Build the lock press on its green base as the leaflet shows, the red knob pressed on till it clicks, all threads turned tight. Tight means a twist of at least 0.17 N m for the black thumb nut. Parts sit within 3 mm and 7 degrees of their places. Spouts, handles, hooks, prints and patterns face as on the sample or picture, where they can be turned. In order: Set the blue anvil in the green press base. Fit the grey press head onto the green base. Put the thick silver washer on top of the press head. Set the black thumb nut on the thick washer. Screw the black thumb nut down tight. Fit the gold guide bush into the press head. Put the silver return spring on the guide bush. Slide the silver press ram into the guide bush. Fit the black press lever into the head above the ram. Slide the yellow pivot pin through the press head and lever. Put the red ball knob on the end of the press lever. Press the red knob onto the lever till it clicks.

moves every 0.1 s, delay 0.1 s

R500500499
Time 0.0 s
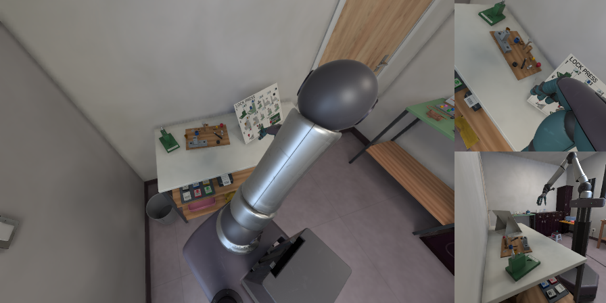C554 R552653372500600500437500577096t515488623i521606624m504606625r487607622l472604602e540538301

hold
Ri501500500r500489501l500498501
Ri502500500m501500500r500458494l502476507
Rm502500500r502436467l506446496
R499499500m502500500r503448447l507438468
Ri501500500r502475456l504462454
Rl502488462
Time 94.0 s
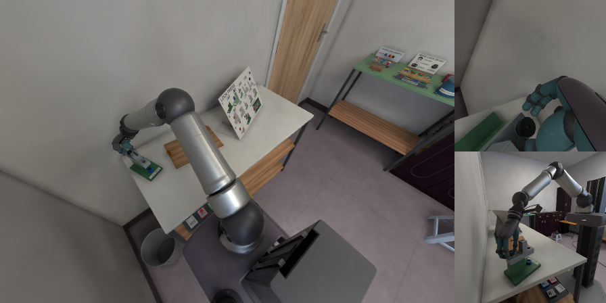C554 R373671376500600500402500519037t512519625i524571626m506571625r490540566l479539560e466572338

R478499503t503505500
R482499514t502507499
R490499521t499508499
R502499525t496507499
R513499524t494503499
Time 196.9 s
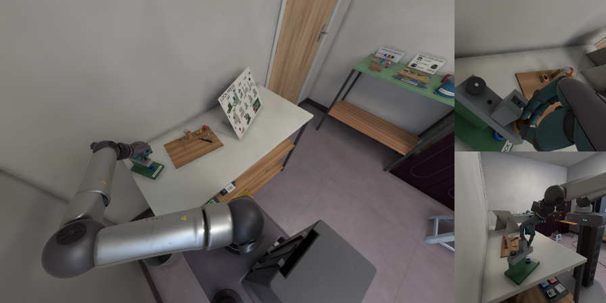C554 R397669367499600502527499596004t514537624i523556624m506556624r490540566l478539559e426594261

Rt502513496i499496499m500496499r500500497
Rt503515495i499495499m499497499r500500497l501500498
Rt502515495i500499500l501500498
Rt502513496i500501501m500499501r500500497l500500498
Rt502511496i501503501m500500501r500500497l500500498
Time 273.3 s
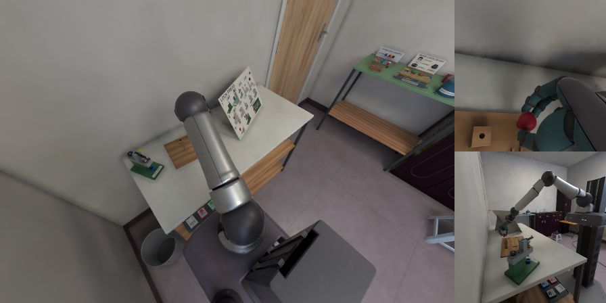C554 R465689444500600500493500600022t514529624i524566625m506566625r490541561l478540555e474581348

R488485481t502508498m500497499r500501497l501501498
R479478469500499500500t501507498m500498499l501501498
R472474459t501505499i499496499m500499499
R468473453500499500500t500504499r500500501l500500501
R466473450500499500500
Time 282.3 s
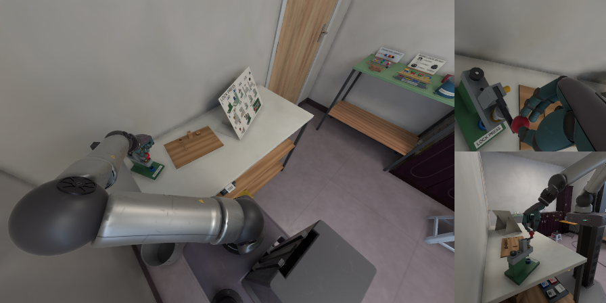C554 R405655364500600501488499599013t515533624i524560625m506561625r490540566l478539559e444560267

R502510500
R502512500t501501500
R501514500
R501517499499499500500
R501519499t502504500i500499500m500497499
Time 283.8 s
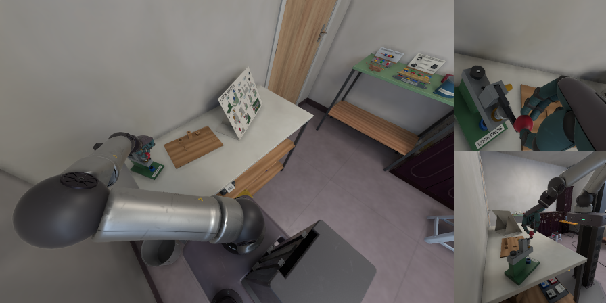C554 R405657365499600500487500599017t512531623i524562626m506563626r490541563l479540557e443560269

R501507499
R501501499
R501495499e500501493
R501491499e501500493
R502488499e502498494
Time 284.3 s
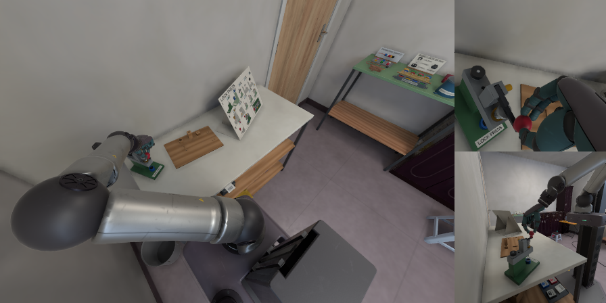C554 R405656364500600500487500599015t514532624i524562626m506562626r490541563l479540557e444560267

R502490500t501507499e503497497
Re501498498
R502498500t500502500i500499500m500498500r500500499
Rt500495502i501502501m500503501r500499503l500499503
hold
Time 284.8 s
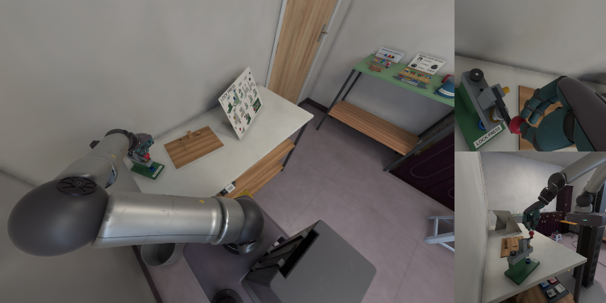C554 R406654364500600500487500599004t515538623i523558625m506557624r490541563l479539557e445559266

Rt500489501i500508500m500509501r500500502l500500502
Rt500485500i500513500m500513500r500500501l500500501
Rm500511500
hold
hold
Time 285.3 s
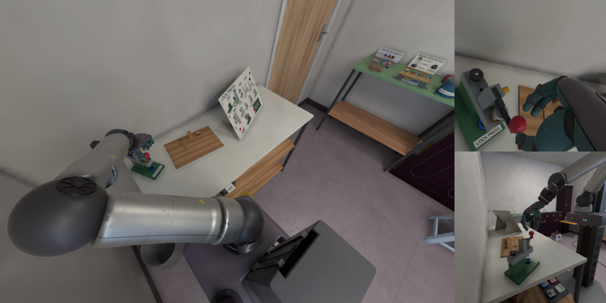C554 R406654364500600500487500599035t515522624i524572625m506572625r490540566l478539560e445559266

hold
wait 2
R501505500
R501510500500501500500
R501515500
R501515500
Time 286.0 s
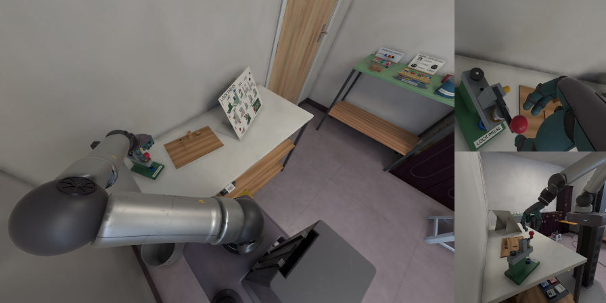C554 R406656364500600500488500599037t515521624i524572625m506572625r490540566l478539560e444561267

hold
R502504500
hold
hold
hold
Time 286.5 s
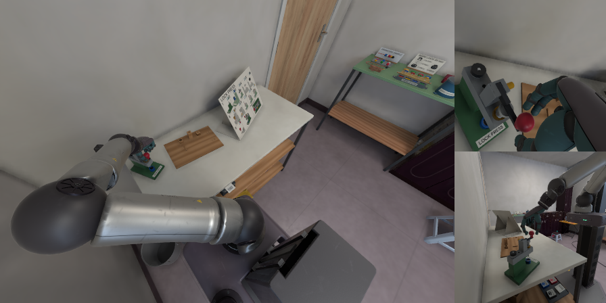C554 R406659364500600500488500599037t515521624i524572625m506572625r490540566l478539560e443562267

Rt500505500i500495500m500495500
hold
Ri500495500
Rt500504500i500496500m500496500
hold
Rt500505499i499497499m500497499
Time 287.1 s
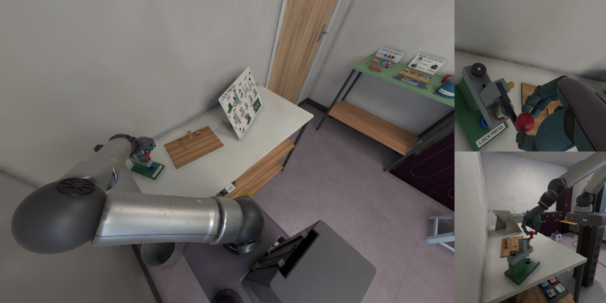C554 R406659364500600500488500599025t515526624i524566626m506566625r490540566l478539560e443562267

Rt501518495i498490497m500493497r500501498l501501498
Rt502521493i498489496m500491496r500500497
Rt502518494i499490497m500493497l501500497
Rt502516495i499489497m499492497r500500497l500500497
R501498500t502514497i499490498m499493498r500500497
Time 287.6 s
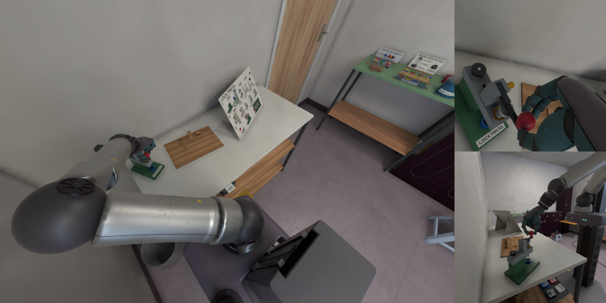C554 R406659364500600500488500599021t515529623i524565625m506564624r491540563l479539557e443562267

R501496500t502513497m500494498l500500498
R501494500t502512497i499492498m500495499r500500497l501501498
R501494500t501510497i499494498m500497499l501501498
R501494500t501507499i499495499m500498500r500501497l500501498
Rt501505499i499496499m500499500l500500498
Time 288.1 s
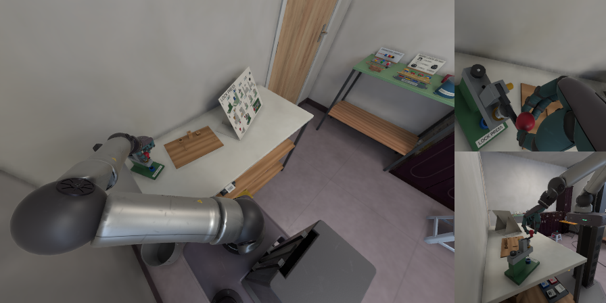C554 R405658364500600500488500599022t515528624i524565625m506563625r491540559l479541553e443561267

Rt501504499r499501499l500501499
Rt500503499i499496499m500500499r499502500
R502499500i499497499r499501501l500500501
hold
R502500500t501507499i499495499m500498500
R502502500t501510498i499493498m500497499r500500499l500500499
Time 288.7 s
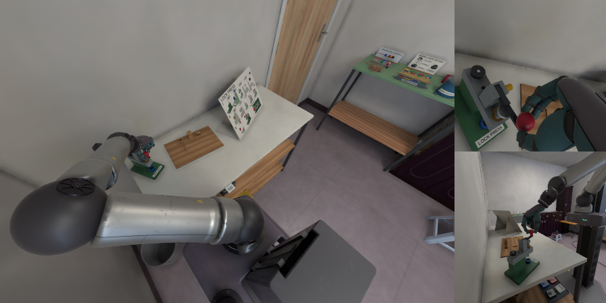C554 R406657364500600500488500599023t515527624i524566626m506564624r490542558l478541553e443561267

R502504500t501511497i499492498m500496499r500501498
R502505500t501509498l500501498
R502505500t501508498i499493498m500497499
Rt501507498i499494498m500498499r500501499
Rt501506499m500498500
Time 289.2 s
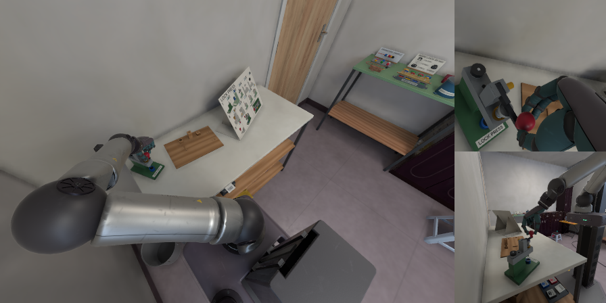C554 R406659364500600500488500599022t515528624i524565625m506564624r490543557l478542551e443562267

Ri499495499
Rt501508499
Rt501508498
Rt501504499i500497499m500499499
Rt500499500i500500499m500500499
Rt500497500i500502500m500502500
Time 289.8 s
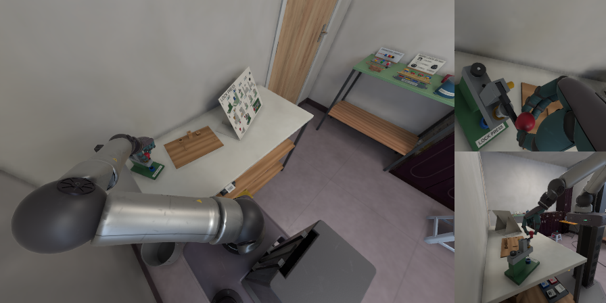C554 R406659364500600500488500599023t515527624i524565625m506564625r490543556l478542551e443562267

Rt500496500i500504500m500504500
Rt500493500i500508500m500510500r500499502l500499501
Rt500495500m500508500r500498506l500500503
Rr500499504l500499504
Rr500497504l501497504
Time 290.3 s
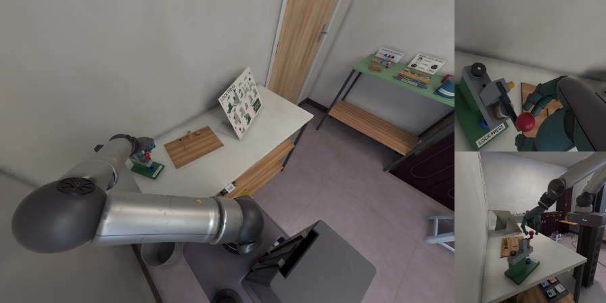C554 R406659364500600500488500599037t515521624i524573625m506572625r490542558l478541552e443562267

Rr500498504l501498505
Rr500499505
hold
Rl500500502
hold
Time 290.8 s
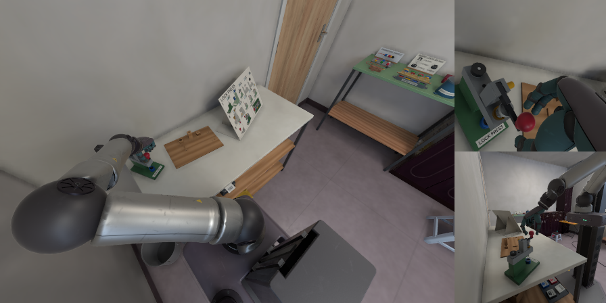C554 R406659364500600500488500599039t515520624i524574625m506573625r490540566l478539560e443562267

hold
R501490500t500490500i500510500m500511500
R502481500
R504468497t500491500
R507461494m500503500
R512457487
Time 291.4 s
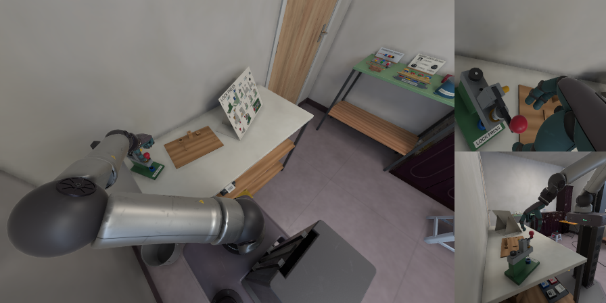C554 R406652363500600500488500599059t515510624i524584625m506584625r490540566l478539560e445560266

R516459482
R517466481
R515475485
R509486491
hold
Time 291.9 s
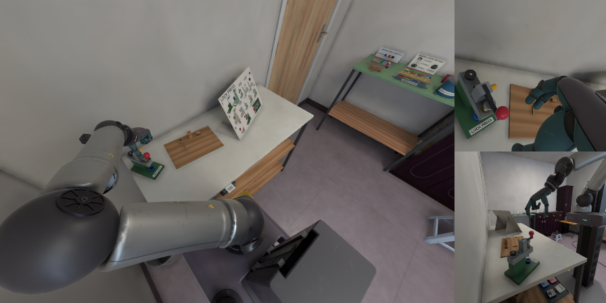C554 R412637356500600500488500599060t515509624i524584625m506584625r490540566l478539560e456550258

hold
hold
hold
hold
hold
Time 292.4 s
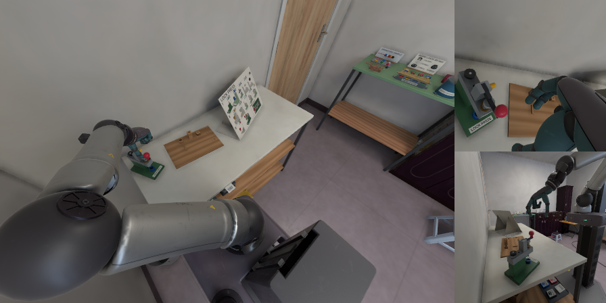C554 R412637356500600500488500599060t515509624i524584625m506584625r490540566l478539560e457550257

hold
hold
hold
hold
hold
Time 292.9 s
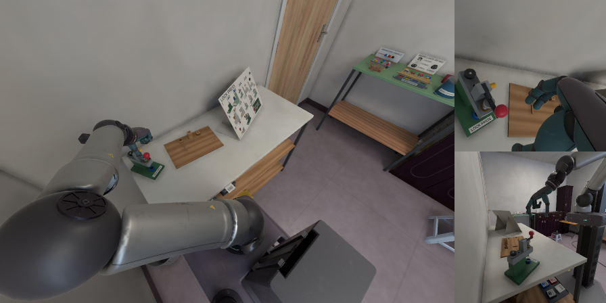C554 R412637356500600500488500599060t515509624i524584625m506584625r490540566l478539560e457550257

done
